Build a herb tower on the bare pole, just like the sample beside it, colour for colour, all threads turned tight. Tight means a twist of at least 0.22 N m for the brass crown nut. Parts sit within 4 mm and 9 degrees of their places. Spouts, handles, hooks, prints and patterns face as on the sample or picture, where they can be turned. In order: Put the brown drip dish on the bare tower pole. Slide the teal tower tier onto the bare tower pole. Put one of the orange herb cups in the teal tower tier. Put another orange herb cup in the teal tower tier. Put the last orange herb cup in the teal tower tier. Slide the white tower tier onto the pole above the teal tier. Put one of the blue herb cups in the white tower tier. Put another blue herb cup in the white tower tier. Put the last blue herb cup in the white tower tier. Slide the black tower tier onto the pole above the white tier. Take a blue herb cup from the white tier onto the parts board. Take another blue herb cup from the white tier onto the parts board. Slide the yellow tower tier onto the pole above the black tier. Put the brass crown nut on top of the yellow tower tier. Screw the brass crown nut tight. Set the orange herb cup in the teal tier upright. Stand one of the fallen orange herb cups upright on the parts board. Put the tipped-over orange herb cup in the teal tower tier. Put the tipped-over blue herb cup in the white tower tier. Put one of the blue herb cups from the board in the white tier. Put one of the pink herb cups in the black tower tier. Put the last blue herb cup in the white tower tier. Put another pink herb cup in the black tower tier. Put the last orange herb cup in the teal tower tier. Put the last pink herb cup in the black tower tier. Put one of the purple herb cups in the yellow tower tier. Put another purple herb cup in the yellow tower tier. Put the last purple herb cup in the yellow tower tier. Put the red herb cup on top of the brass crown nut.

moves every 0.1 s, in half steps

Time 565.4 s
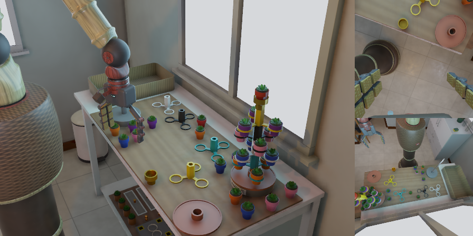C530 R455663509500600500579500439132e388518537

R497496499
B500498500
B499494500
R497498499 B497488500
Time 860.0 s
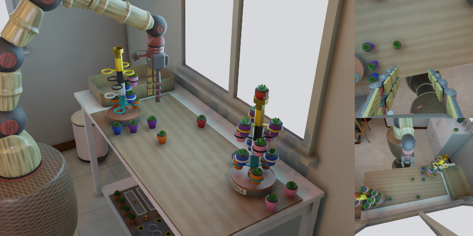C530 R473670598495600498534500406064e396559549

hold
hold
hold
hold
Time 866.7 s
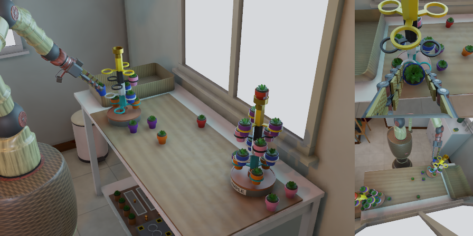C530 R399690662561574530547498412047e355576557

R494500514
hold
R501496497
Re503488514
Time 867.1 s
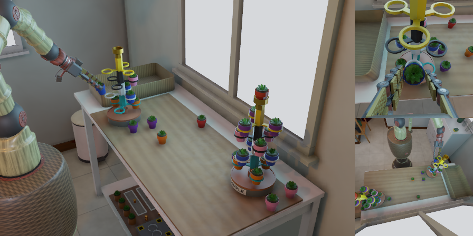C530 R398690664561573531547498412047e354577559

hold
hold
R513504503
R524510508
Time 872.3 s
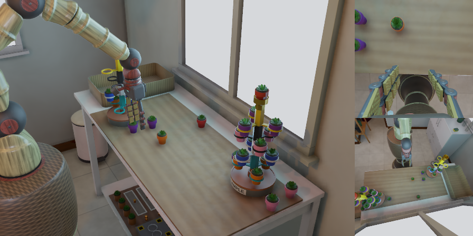C530 R457697586503600503556501417065e384563542

R595514402496498500500
R596514401
R597514403497498499500
R595514404
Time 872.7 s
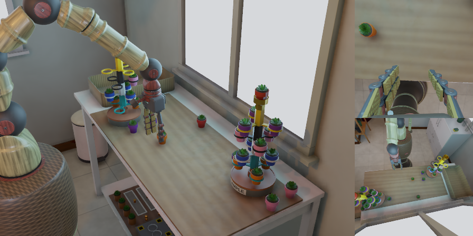C530 R477701568502600503557501418065e396567538

R596512406499498498500
R597508408500498496500
R599506407501498493500
R600506409501500493500
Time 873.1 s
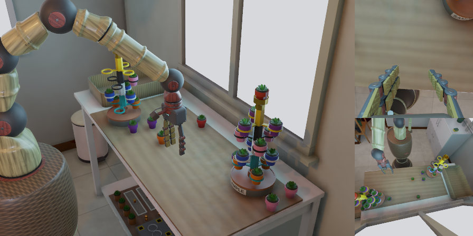C530 R497703549504600504558501419065e409572533

R600504409503500492500
R601502410503498492500
R602498412504498489500
R604496413505500488500
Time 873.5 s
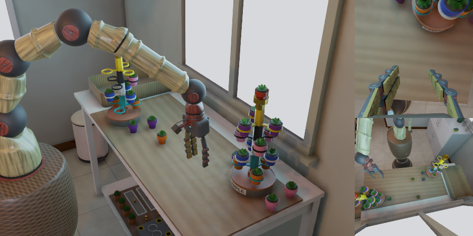C530 R518703532508599507559501419065e421579525

R605494415508500485500
R606492417508498485500
R606492421509500482500
R610492424511500481500
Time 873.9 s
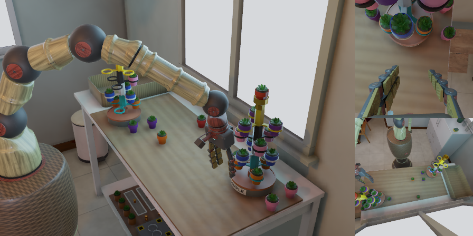C530 R540702516518597514559501420065e432588516

R613502431513500480500
R617512438512500479500
R617534456512500479500
R610548475512500479500
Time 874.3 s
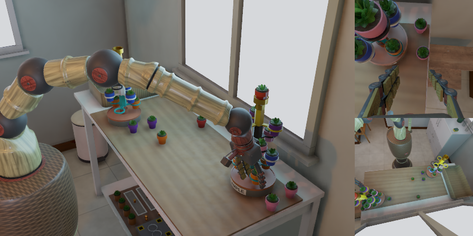C530 R564706506529593523560501420065e445604507

R591562495511500481500
R571562512508500485500
R544548516505500488500
R523530515505500491500
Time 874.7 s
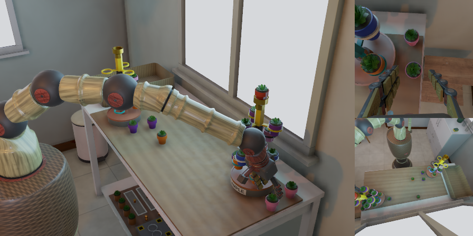C530 R578718508536589528561501420065e454622504

R506512508
hold
hold
R497498499
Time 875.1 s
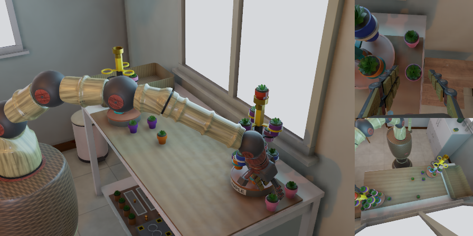C530 R579719508537588529560501420065e454624504

hold
hold
R496494500
R493494504
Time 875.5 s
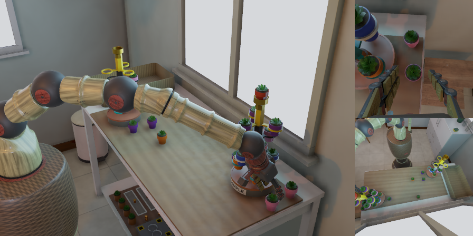C530 R579720508537588529560500420065e454624504

hold
hold
hold
R498506501
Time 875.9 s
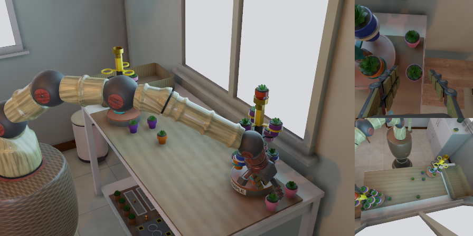C530 R578720509537588529560500420065e454623505

R502520504
R503538505497500499500
R505548506497500499495
R503542505
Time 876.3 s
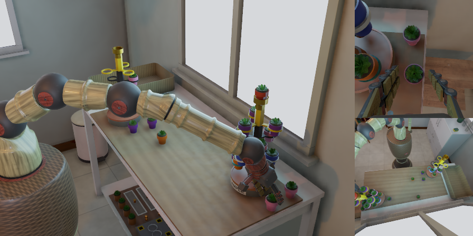C530 R580728510537589528561500420065e456629505

R501528502
R497508499
hold
hold
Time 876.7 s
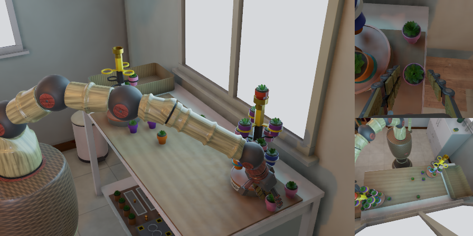C530 R580731510537588528561499420060e457632505

R497496499500500500485
hold
hold
hold
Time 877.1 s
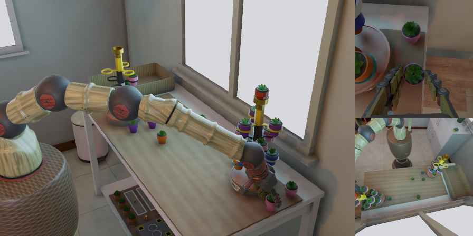C530 R580731510537589528561500420047e457632505

hold
hold
R496494500502500499497
R496492500
R496482495500502500500
